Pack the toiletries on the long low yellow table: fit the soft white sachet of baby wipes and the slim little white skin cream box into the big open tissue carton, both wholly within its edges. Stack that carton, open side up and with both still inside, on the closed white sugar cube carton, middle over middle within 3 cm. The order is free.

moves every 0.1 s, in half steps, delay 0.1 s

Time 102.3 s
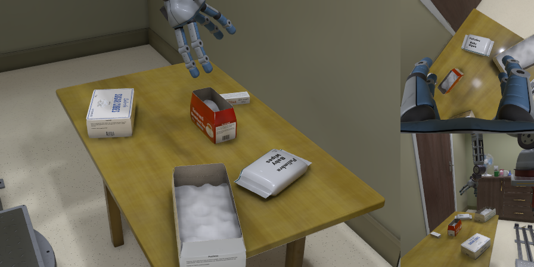C531 R505608525554584498462522410126t518426647i518574647m482574647r482426647e470461526

hold
Rt500498499i500503499m500503499r500497499
Rt500490495i500510495m500510495r500490495
Rt500481488i500520489m500520489r500480489
Rt500477483i500524484m500524484r500476484
Rt500481485i500520486m500520486r500480486
Rt500490491
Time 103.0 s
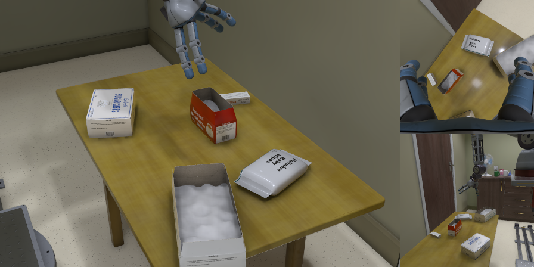C531 R505608525554584498462522410126t518402630i518597633m482597633r482403633e470461526

hold
Rt500500499
hold
R508512496502502504500t500504503i500496502m500496502r500504502
R521534491502504511500t500507506i500492505m500492505r500508505
R539560484503508520500t500510509i500489507m500489507r500511507
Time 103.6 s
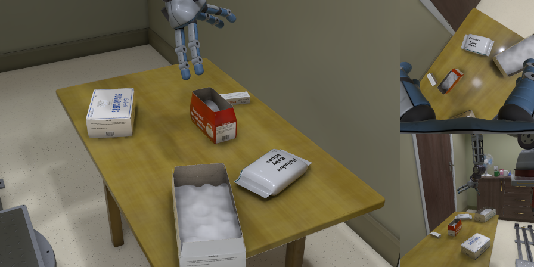C531 R506609524552585498461522411126t518401628i518600630m482600630r482400630e470462526

R554580480506512526500t500511509i500488507m500488507r500512507
R562592476505514531500t500511508i500489507m500489507r500511507
R563598474505514531500t500511508i500490507m500490507r500510507
R563598474505514531500t500510507i500490507m500490507r500510507
R564600473506514529500t500503501i500494503m500494503r500506503
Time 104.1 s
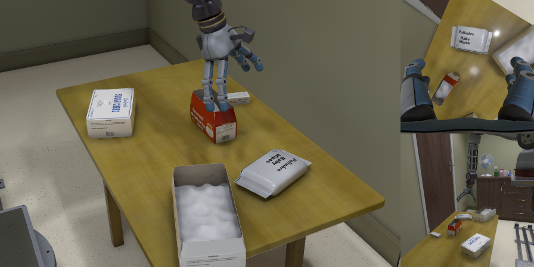C531 R521634518527596498446513417126t518419643i518583642m482583642r482417642e479483521

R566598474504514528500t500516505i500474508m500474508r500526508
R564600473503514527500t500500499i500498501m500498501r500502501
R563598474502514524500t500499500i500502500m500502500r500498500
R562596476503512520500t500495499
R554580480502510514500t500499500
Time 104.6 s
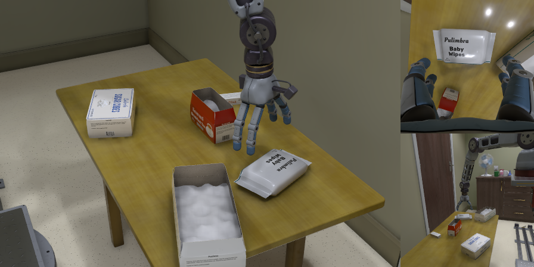C531 R537659512504600499435502424126t518423644i518576645m482576645r482424645e483518517

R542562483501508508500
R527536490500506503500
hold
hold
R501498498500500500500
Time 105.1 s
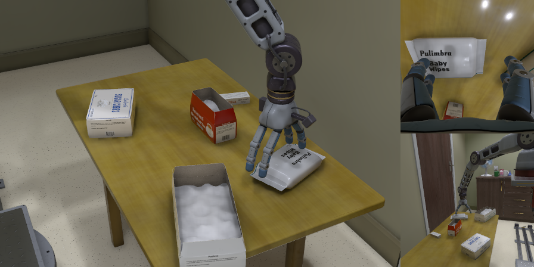C531 R542668509500600500432500427126t518423644i518577645m482577645r482423645e481534517

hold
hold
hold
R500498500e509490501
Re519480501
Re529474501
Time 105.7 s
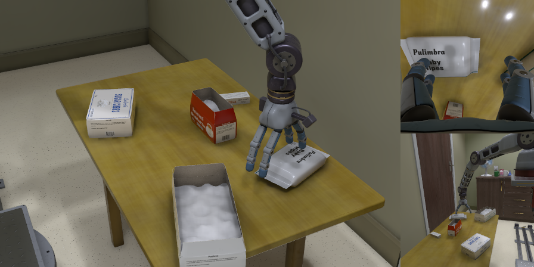C531 R542667509500600500431500427126t518423644i518577645m482577645r482423645e483533516

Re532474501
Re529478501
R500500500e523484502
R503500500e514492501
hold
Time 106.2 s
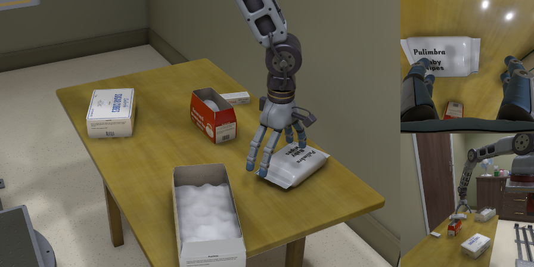C531 R542667509500600500432500427126t518423644i518577645m482577645r482423645e489528517

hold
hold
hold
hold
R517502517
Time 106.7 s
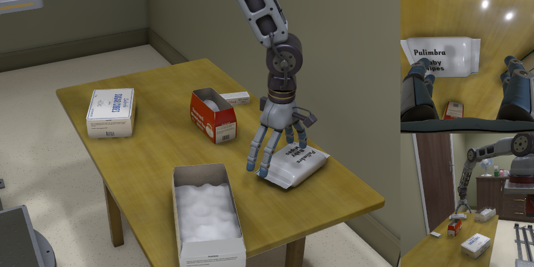C531 R543667509500600500432500427126t518423644i518577645m482577645r482423645e489528517

R537506534
R555514550500502500500
R558524549
R540546534
R517564515
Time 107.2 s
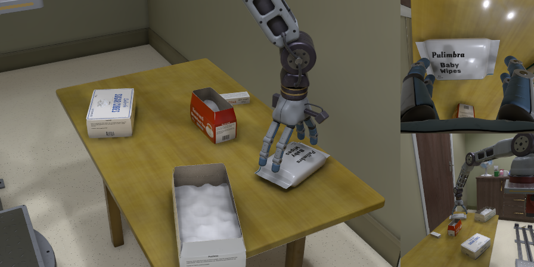C531 R553671519499600500431500428126t518423644i518577645m482577645r482423645e489543524

R502562501
R500544500
R500522500
Rt500501501
Ri500498501m500498501r500502501
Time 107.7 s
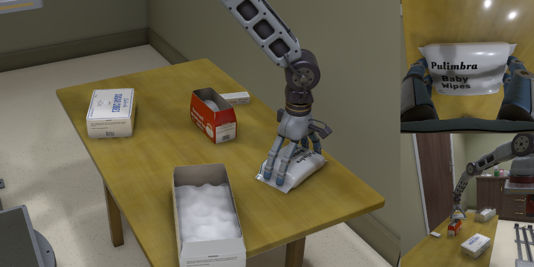C531 R554681519500600500431500428126t518421644i518579644m482579644r482421644e486555524

Rt500502501i500497501r500503501
Rt500503502i500497502m500497502r500503502
Rt500506503i500496503m500495503r500504503
Rt500509503i500492503m500492503r500508503
R498502499t500511502i500489503m500488503r500511503
Rt500510501i500486502m500486502r500513502
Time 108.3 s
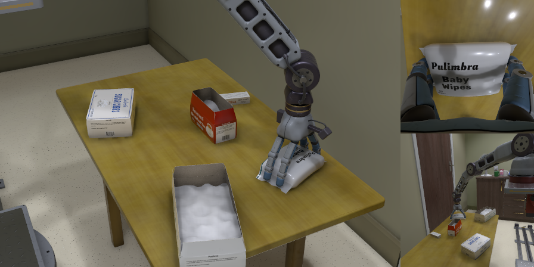C531 R554681519500600500431500428126t518425646i518577645m482577645r482423645e486555524

Ri500490502m500490502
Rt500504501i500489501m500497501r500512501
Rt500492498i500498501r500513501
Rt500500501i500494502m500493502r500505501
Rt500507503i500488504m500485504r500509503
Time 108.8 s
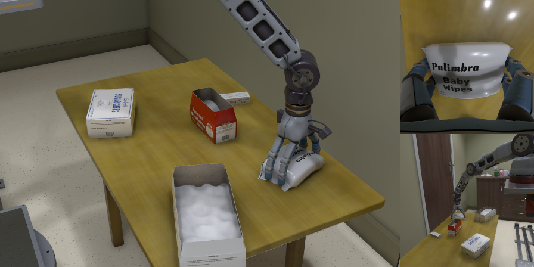C531 R554681519500600500431500428126t518424645i518573644m482574645r482433645e486555524

Rt500514505i500480505m500479505r500514504
Rt500514503i500479504m500479504r500518504
Rt500511502
Ri500486502m500486502r500514502
Rt500507501i500487502m500488501r500513501
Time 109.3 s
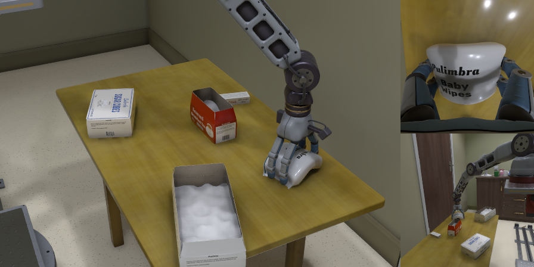C531 R554682519500600500431500428107t518437648i518560648m482559648r482441648e486555524

Rt500507501i500487501m500488501r500513501
Rt500508501i500487501m500488501r500513501
Rt500509500i500487500m500487500r500513500
Ri500488500m500487500r500513500
Rt501508500i500488500m500487500r500513500
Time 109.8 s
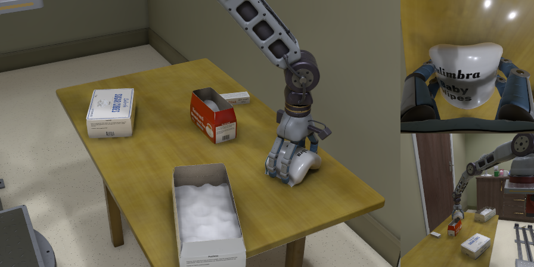C531 R554682519500600500431500428093t518443648i518552648m482552648r482447648e486555524

Rt501509499i500487499m500487499r500513499
Rt500509499i500487499m500487499r500514499
Rt500509499i500487499m500487499r500514499
Rt500510499i500486499m500486499r500514499
Rt500510500i500486499m500486499r500514499
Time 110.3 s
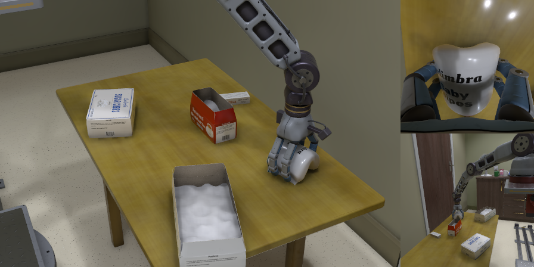C531 R554682519500600500431500428076t518452647i518543647m482543647r482457647e485555524

Rt500511499i500486498m500487498r500514498
Rt500511499i500487498m500487498r500513498
Rt500510499i500488499m500489499r500512499
Ri500491499r500508499
Ri500494500m500495500r500506500
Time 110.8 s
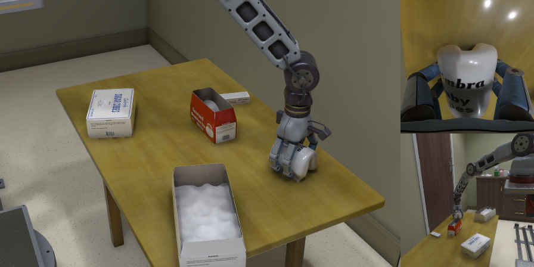C531 R554682519500600500431500428054t518463646i518533646m482532646r482468646e485555524

Rt500504500
Rt500503500i500497500m500497500r500503500
Rm500498500
Rt500502500i500498500r500502500
Rm500498500
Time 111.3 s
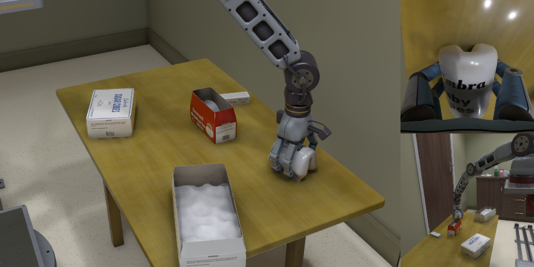C531 R554682519500600500431500428054t518463647i518533647m482533647r482467647e485555524

Rt500502500i500498500m500498500r500502500
Rm500498500
Rt500502500
hold
Ri500497500
Rr500502500
hold
hold
hold
Rm500497500
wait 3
Ri500497499
hold
hold
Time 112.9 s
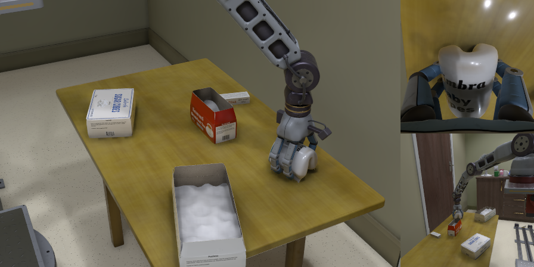C531 R554682519500600500431500428057t518462647i518535647m482534647r482466647e485555524

hold
hold
hold
hold
hold
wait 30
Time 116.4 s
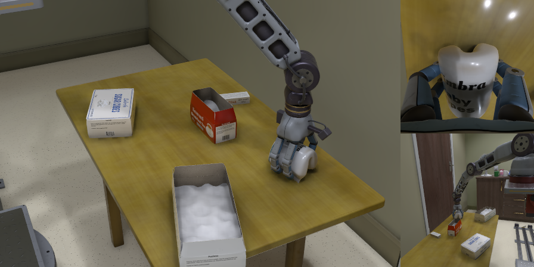C531 R554682519500600500431500428057t518462647i518535647m482534647r482466647e485555524

hold
hold
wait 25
R500476500
R498448499
R497412493498492499500
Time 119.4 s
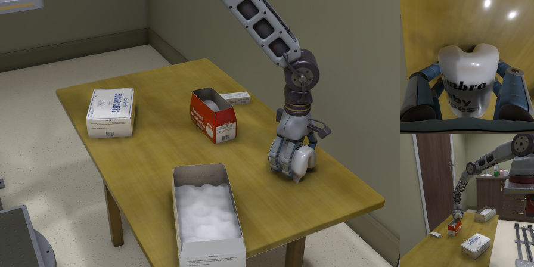C531 R554677519500600500431500428057t518462647i518535647m482535647r482465647e487549524

R486398485500484500500
R467398467500474500500i500496500
R447416447500468500500
R432444431499464502500
R422468421500464503500
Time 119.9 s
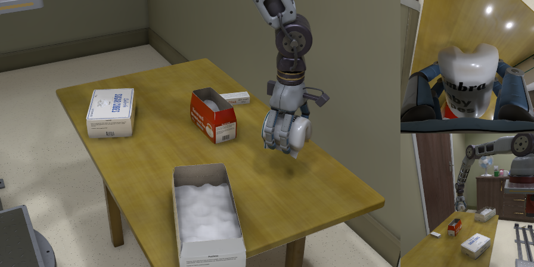C531 R544656509501600500449500414058t518462647i518536647m482535647r482465647e489517517

R415490416500464503500
R416496415500464500500
R416500415500464500500
R415500416499464502500
R415500416499464502500
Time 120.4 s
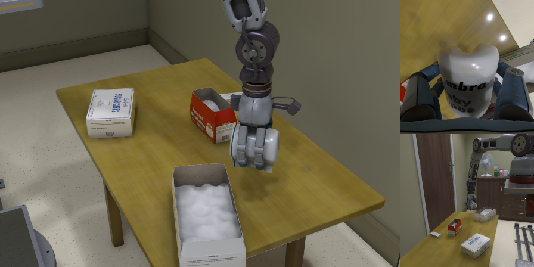C531 R523655488501600500478500402058t518462647i518536647m482535647r482465647e485507500

R415500416499464502500
R418500416500466500500
R423500422500466500500
R437500437500472500500
R454500454499480502500
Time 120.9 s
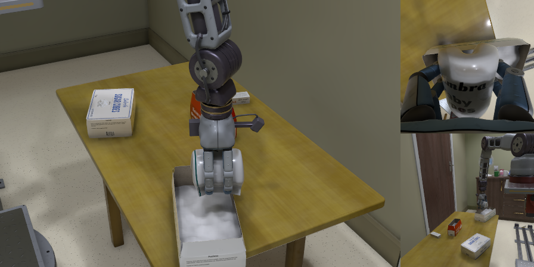C531 R504655470501600500505500400058t518462647i518536647m482535647r482465647e478504485

R476500475499490502500
hold
hold
hold
hold
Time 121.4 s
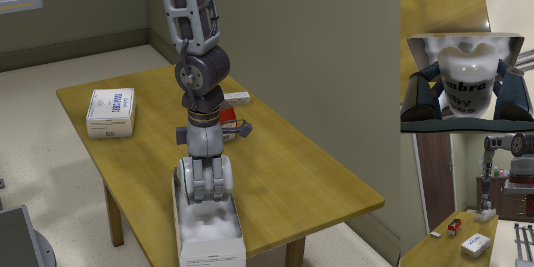C531 R500655465500600500511500401058t518462647i518536647m482535647r482465647e475504480

hold
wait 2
R499520502
R498542503
R496564505
R498572503
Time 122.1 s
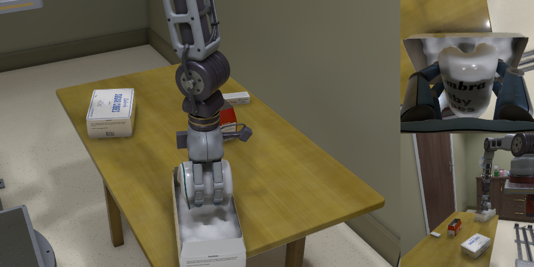C531 R500661466500600500511500401058t518462647i518536647m482535647r482465647e476510479

R496578502
R497574500t500502500i500496500m500497500
R500560500t500492502i500507502m500508501r500492502
R500546500t500471501i500528501m500528501r500471501
R500524500t500463497i500539497m500540497r500460497
